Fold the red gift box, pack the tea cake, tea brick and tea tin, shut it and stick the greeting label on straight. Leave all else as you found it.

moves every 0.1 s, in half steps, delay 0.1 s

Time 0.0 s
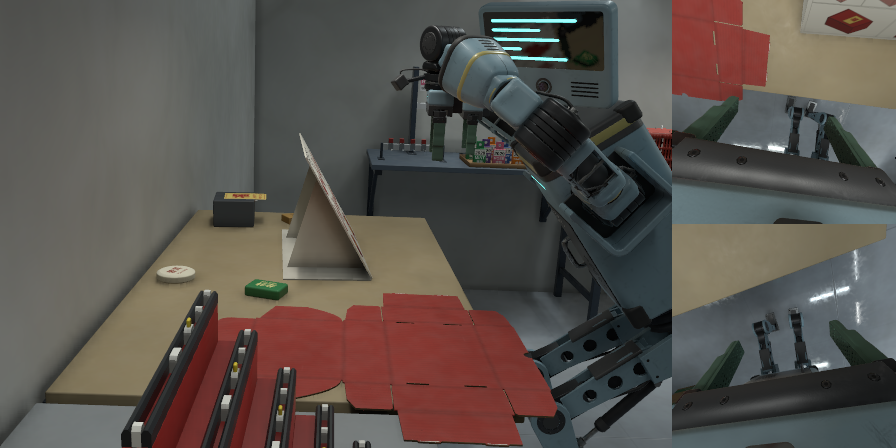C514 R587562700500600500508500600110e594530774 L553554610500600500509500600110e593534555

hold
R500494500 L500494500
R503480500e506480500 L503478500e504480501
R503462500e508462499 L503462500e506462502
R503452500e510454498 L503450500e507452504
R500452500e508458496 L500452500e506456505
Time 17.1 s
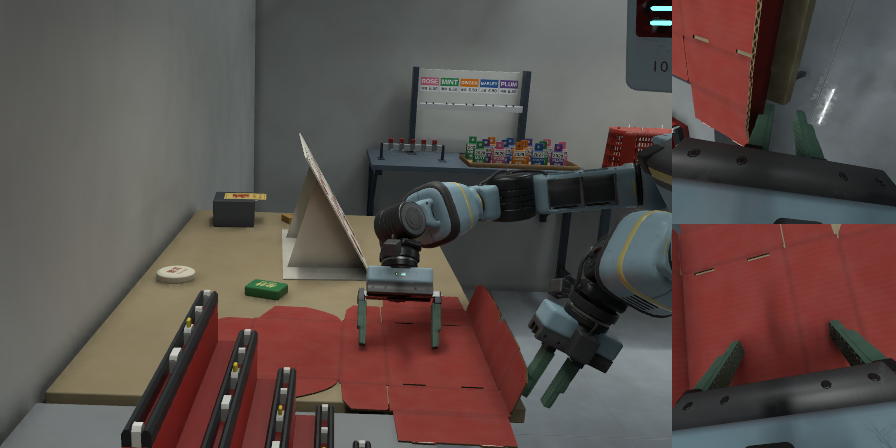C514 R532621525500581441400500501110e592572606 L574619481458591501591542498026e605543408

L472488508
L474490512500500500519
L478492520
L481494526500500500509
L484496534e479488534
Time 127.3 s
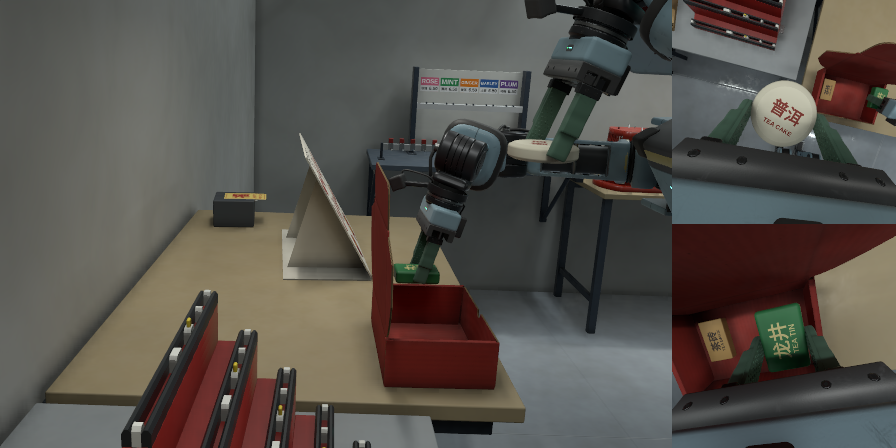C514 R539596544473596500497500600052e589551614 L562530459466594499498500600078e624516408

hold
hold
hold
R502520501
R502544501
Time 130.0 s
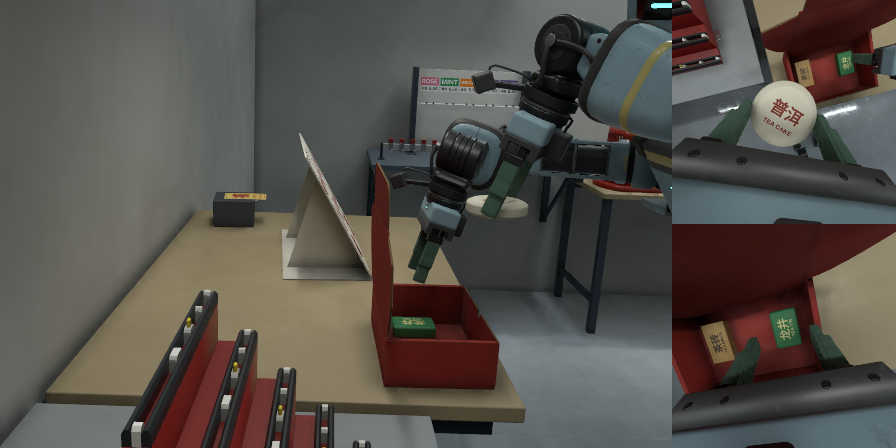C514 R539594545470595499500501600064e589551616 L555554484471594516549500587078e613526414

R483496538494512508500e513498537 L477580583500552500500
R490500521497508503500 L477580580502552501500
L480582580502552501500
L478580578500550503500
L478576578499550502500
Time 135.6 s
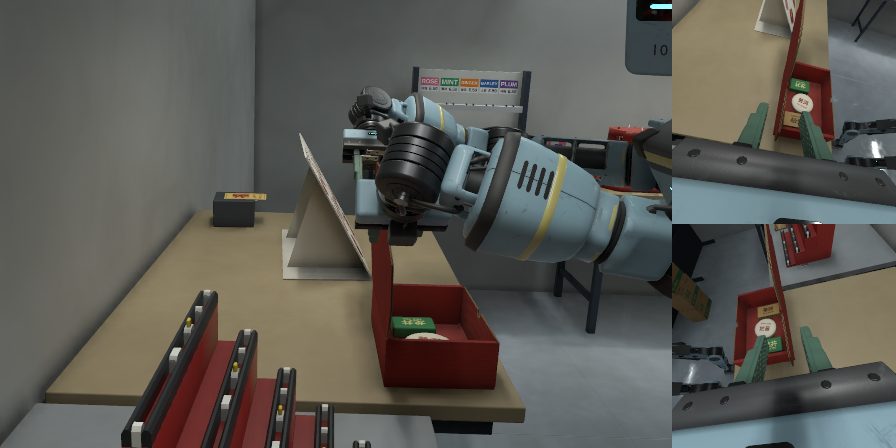C514 R521562566503557418400500496042e592553624 L522563485500557582600499501040e597549431

hold
R498520496500500500497 L499518507499500502497
R499542492500500500495 L500540513
R500558487 L500556516
R501562490501502498500 L501562514
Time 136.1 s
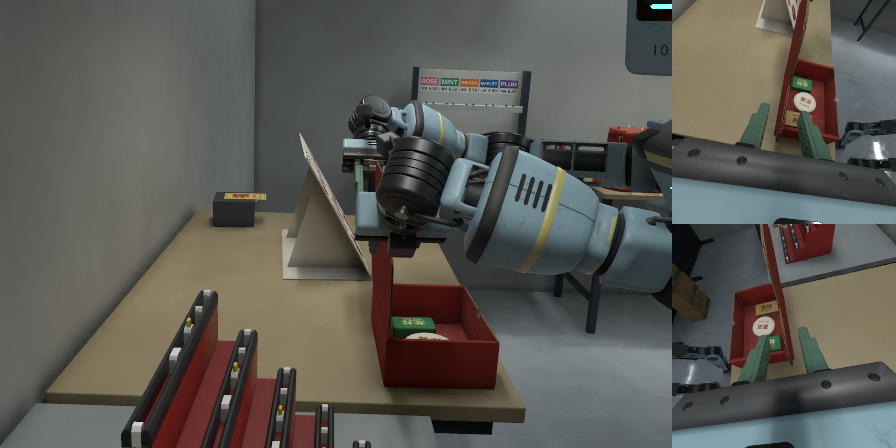C514 R521568565503557418400500496037e592556624 L522569487499557582600499501037e597552431

R499564492e506528505 L501564511
R500560494 L499560507
R500552497 L500552503500502500500
R500540500500500500464 L500542503500502500463
R500520500 L500522500
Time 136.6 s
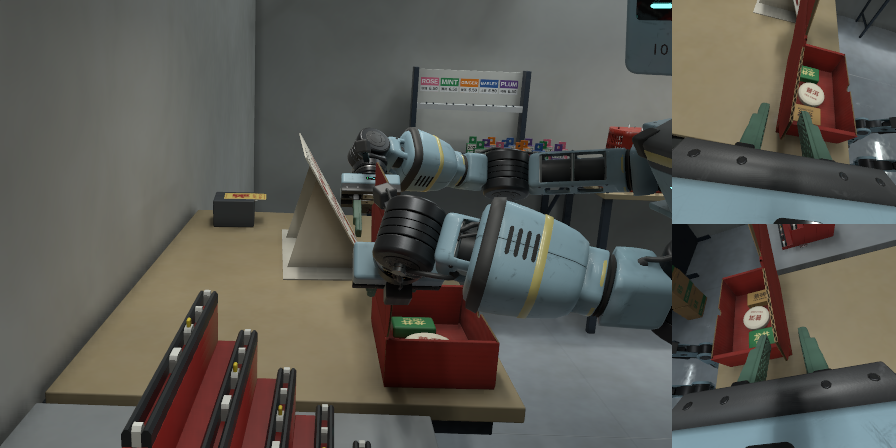C514 R520584563503557418400501497037e594564625 L522585489500557582600499501037e598561430

hold
hold
R500500500
hold
R500500500500502500500 L500500500500498500500
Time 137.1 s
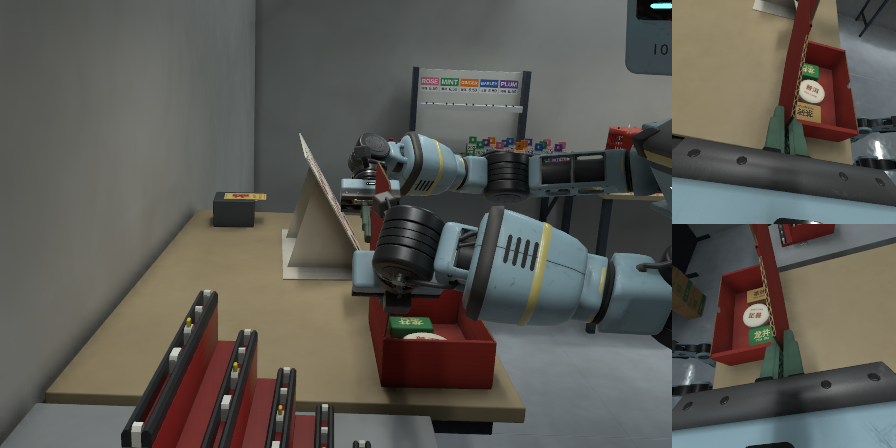C514 R521586563503557418400500497002e594566625 L522586489500557582600499500002e598562431

R503500500500510500500 L502500501500490500500e513500475
R506500500500520500500 L504500501500480500500
R510500501500532500500 L510500501499468502500
R514500499500542500500 L513500503500456500500
R515502497500552500500e549506573 L517500504500448500500
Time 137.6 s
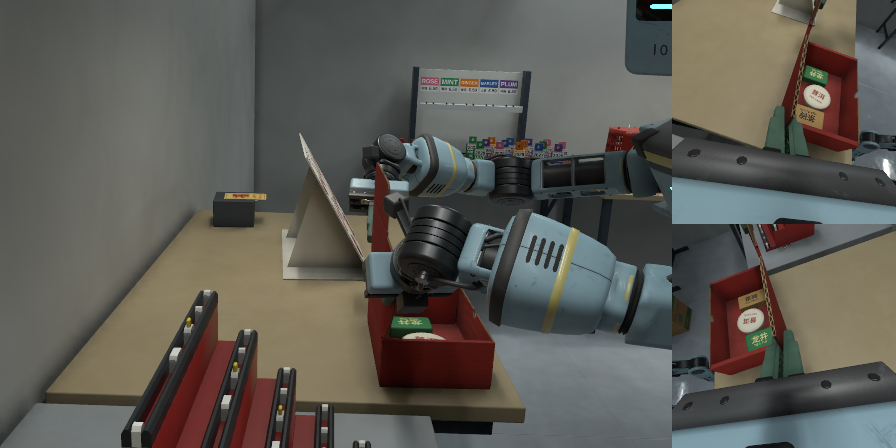C514 R522586563487557419401500516002e599569633 L524586489484557580598500520002e604564422

R517502496501556498500e545488567 L518500507500444500500
R515500494501552498500 L515500507498448499500e537464453
R514502493501546498500 L512500508498454499500e523456470
R511502493501542498500e512500513 L511500509498458499500e514468483
R509502492501540498500e504522498 L511500509498460499500e507494495
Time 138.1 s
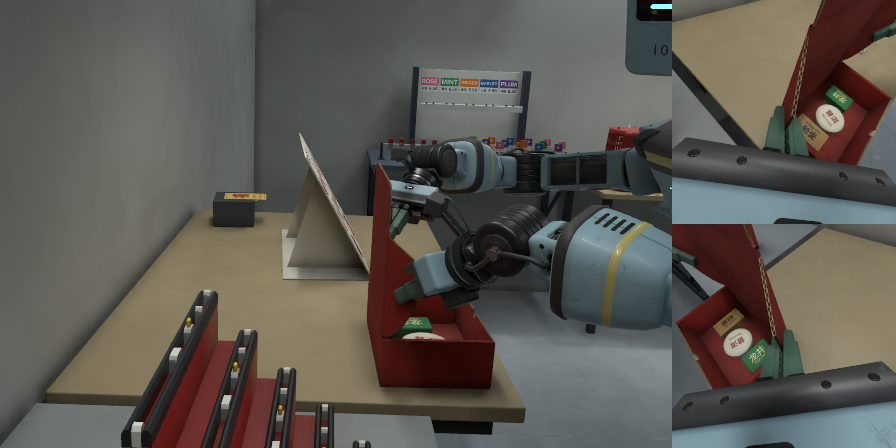C514 R526586561451557434420500559002e610567649 L528586491449557564578500563002e615559407

R508502491503540497500e498532487 L509502511500460497500e498518506
R509502489503544497500e490528478 L507502514500456497500e489538517
R508504488501552498500e480522468 L506502515498450499500e477540530
R506502484501556498500 L504502517498444499500e464530543
R503502484501556498500 L501502517500444497500e455518553
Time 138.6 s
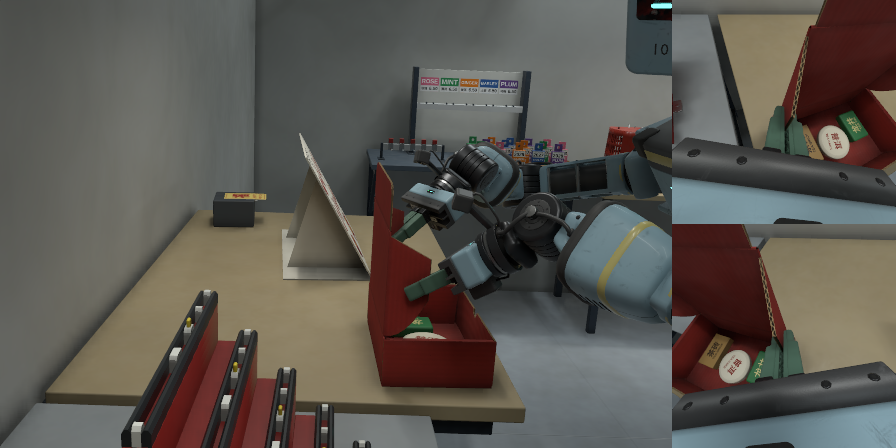C514 R529586559427557462453500588002e609574645 L531586494426557536544500590002e614564409

R500502484500554497500 L500502516501446498500
R500502484501550498500 L500502516500450500500
R500502487501544498500 L500502513500456500500
R499502492501532498500 L499502510498468499500
R501502496500522500500 L500502506499478502500
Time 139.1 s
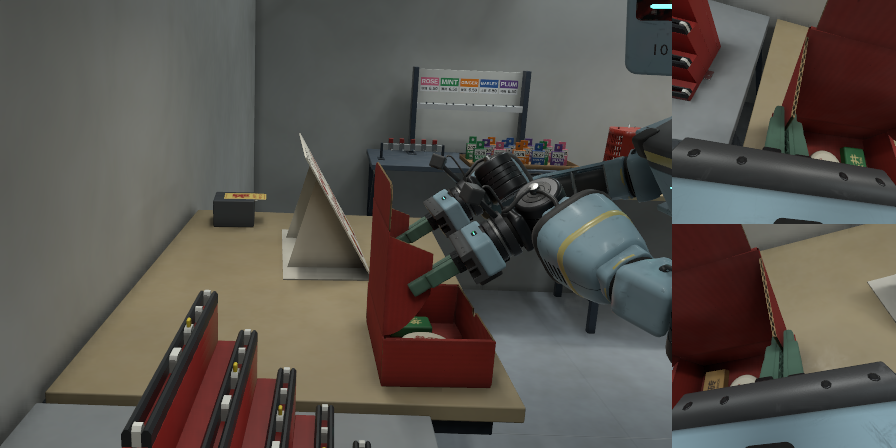C514 R530585555418557498498500600002e598578627 L531586498418557499499500600002e602568425

R504506498499512507500 L503504503499490507500
R510508501500504516500 L510508501499496517500e505510494
R517512501501500527500e516520519 L517512499498498527500e512518486
R521516502500500534500e522526521 L521516500499498536500e516530487
R521520502500502540500e524534518 L523520498499498538500
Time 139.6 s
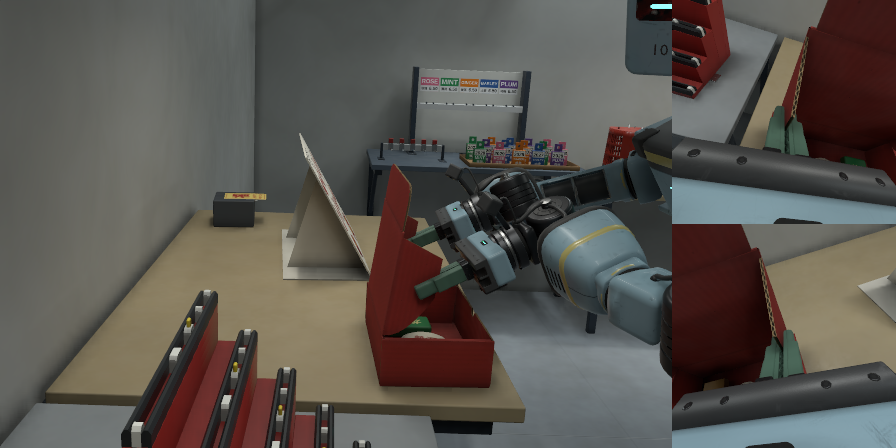C514 R532587554410543503504501600002e599582625 L534588499410543493492499600002e602571428

R521522502499502541500e525536513 L523522498499500541500
R521524502501502543500e526538509 L521526500499500541500
R519522503500502540500e525536505 L518524500499498538500
R514520502500502534500e520530501 L516522500500498534500
R510514501501502524500 L511518499501498524500
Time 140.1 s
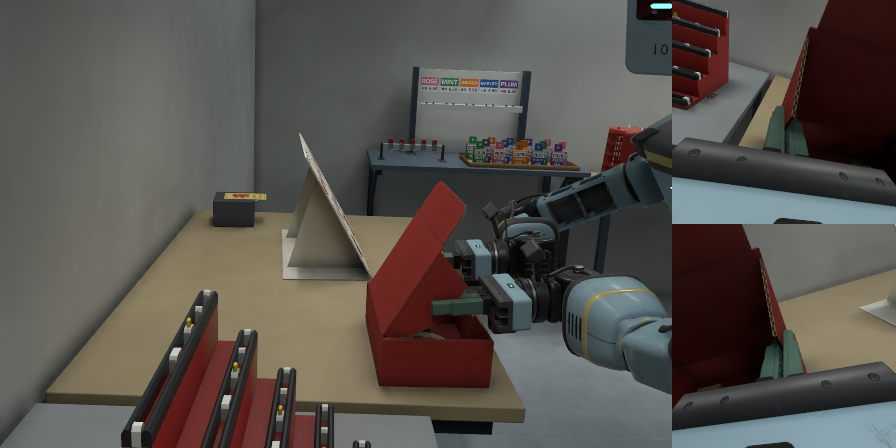C514 R538593555400506503504504600002e606591629 L540593499400506493493496600002e607582426

R504506501501502511500 L507510498501498511500
hold
L500502500500500500500
R499500502
hold
L500502500500498500523
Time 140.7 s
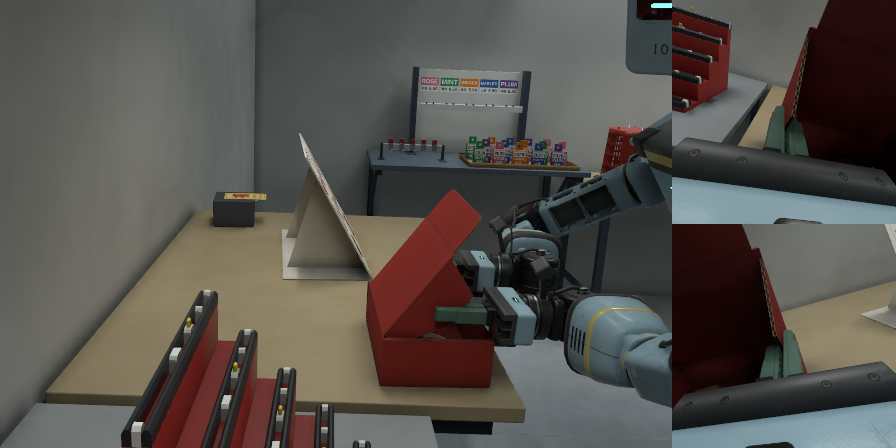C514 R539595554400497503503505600002e608594629 L541595499400498493494496600002e608585426

hold
hold
hold
hold
hold
L510500501
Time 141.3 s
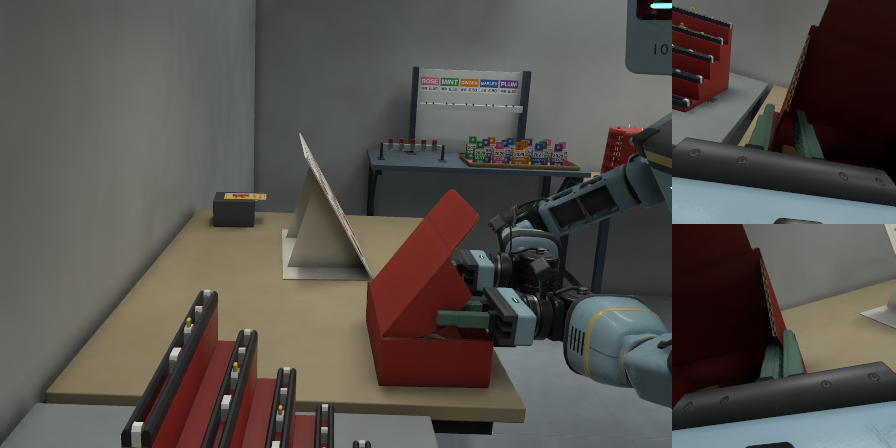C514 R539595555400499504504505600002e608594629 L541595499400498493493496600025e608585427

L540500502
L560498501495504496497e511502483
L556490492484514484500e515474458
L535478480474524475500e520442433
L510474472466532469500e527418421
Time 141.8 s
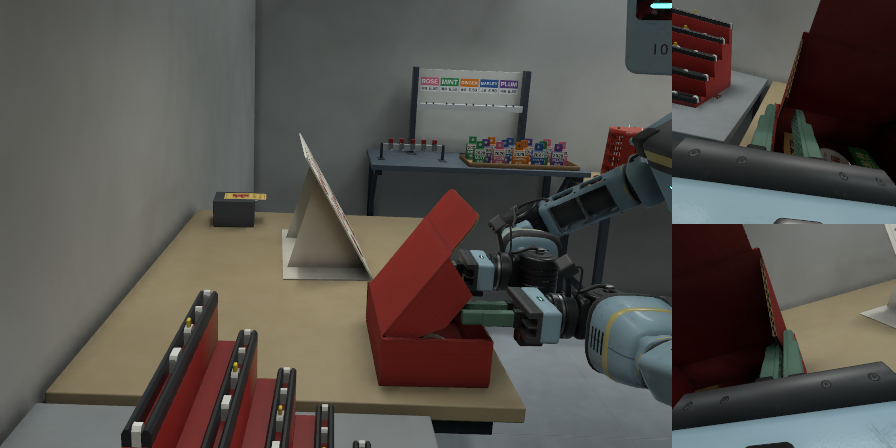C514 R539595555400499504504505600002e608594629 L551594498400503498498501600022e610584422

L495470469463534463495e532402422
L490468471463534463500e536398433
L492466475463534463497e534400447
L494464482464534465500e528404464
L496464486464534465497
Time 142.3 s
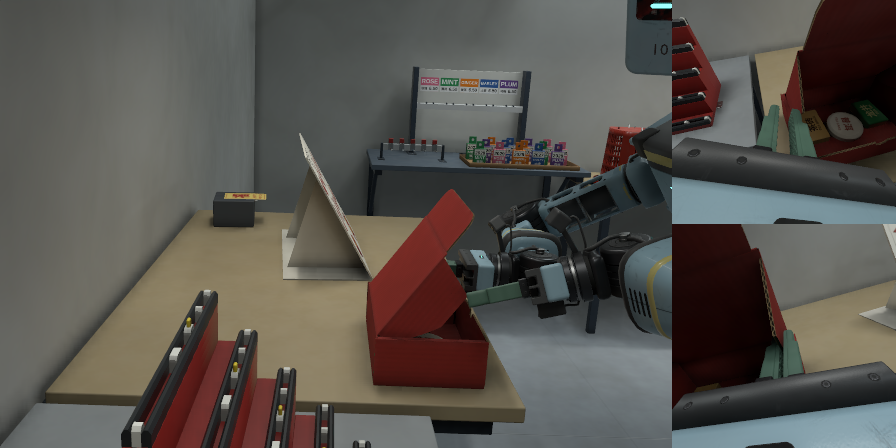C514 R539595555400498504504504600002e608594629 L551586491410537521533530589014e618559404

L495462490464532465500
L498464496464532465500
L499460502464532465500
L499456504463534463497
L499454504461536462500
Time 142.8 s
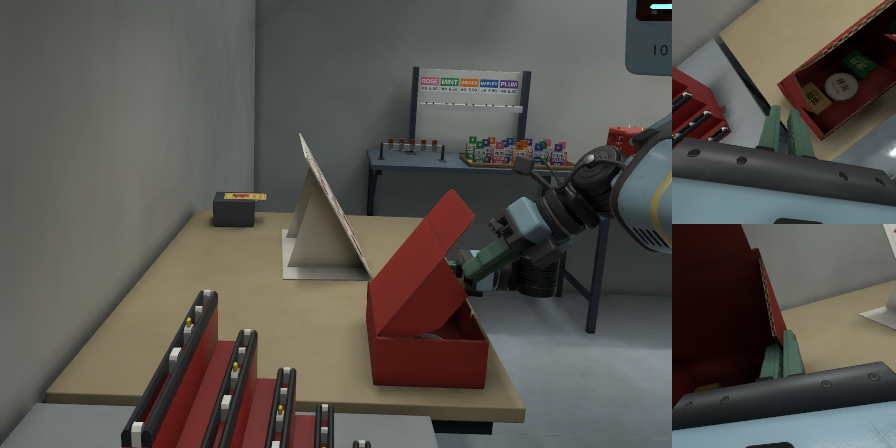C514 R539595555400498504504504600002e608594629 L550576489434570527568540561011e620537404

L500452506461536462500
L502452507463536463500
L501452511463534463493
L498454527462534465500
L497456553466532469500
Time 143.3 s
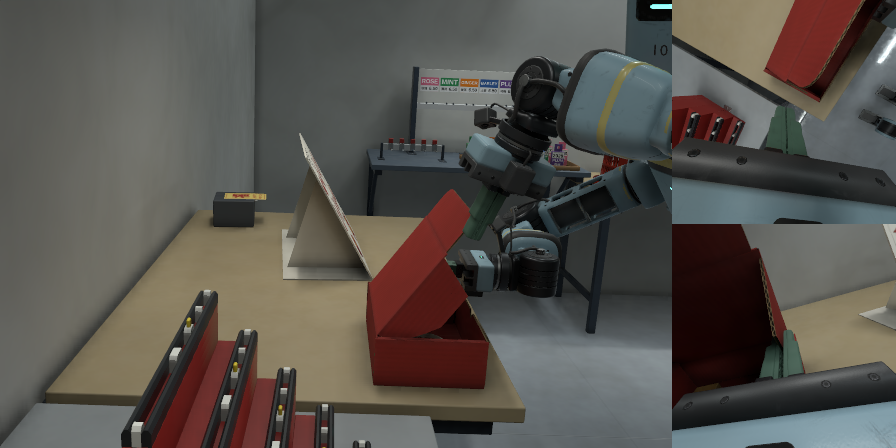C514 R539595555400498504504504600002e608594629 L550564490467593515593529524000e610523420

L497476584480520480500e459466614
L496496604491506492500
L496506604
L496508591
L498506574
